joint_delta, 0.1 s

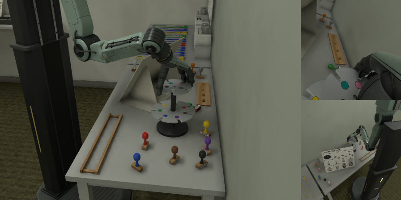R joints 3 8 103 37 -99 -65, 519 102 200, -1 2 -100, 30 95 1, 115, tips 19 -19 143, 27 133 144, 5 132 146, -16 128 145. Torso joints 825. Base. Camera 1007 -879 728, -46 75 -47, 86 52 0

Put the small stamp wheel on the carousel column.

R500499494499506496500t497507501i499493502m500494501r501494501 B500500500
